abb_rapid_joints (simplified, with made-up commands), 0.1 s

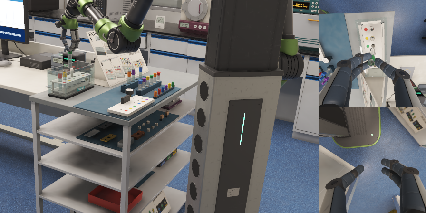R joints 1 -26 85 -1 -99 -1, 151 -223 713, 0 0 -100, 100 0 0, 39, tips 0 -29 145, 12 28 147, -12 28 147. L joints 23 26 92 -9 -79 -167, 612 471 1077, 0 0 -100, 79 62 -1, 5, tips 0 11 145, 12 -11 147, -12 -11 146. Torso joints 758. Base. Camera -1176 649 1435, 89 -32 -33, -31 -95 7
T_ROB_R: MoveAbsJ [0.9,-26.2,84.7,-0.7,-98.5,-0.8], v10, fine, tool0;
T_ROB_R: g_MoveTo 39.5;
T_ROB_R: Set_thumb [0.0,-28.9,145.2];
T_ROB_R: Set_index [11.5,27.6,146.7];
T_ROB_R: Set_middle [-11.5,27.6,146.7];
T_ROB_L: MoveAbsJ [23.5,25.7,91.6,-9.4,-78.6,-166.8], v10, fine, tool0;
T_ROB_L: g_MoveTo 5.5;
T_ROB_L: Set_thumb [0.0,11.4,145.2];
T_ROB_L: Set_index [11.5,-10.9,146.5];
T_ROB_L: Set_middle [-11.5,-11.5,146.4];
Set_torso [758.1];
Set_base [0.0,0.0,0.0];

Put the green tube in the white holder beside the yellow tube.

T_ROB_R: g_MoveTo 39.6;
T_ROB_R: Set_thumb [0.0,-28.7,145.5];
T_ROB_L: MoveAbsJ [24.0,24.2,87.9,-9.5,-73.0,-166.3], v200, fine, tool0;
T_ROB_L: g_MoveTo 0.0;
T_ROB_L: Set_thumb [0.0,5.7,143.2];
T_ROB_L: Set_index [11.5,-5.8,144.7];
T_ROB_L: Set_middle [-11.5,-7.2,144.7];
Set_base [0.1,0.0,0.0];
